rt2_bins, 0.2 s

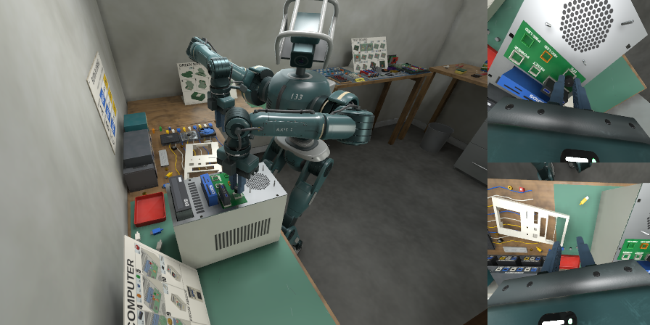R 401 -60 327, 0 0 -100, 13 99 0, 31. L 545 184 278, 0 0 -100, -15 99 0, 17. Base. Camera 892 563 759, -56 -57 -60, -72 69 2

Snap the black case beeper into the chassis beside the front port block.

0 128 128 128 128 128 128 184 128 128 121 128 128 127 234 128 128 128
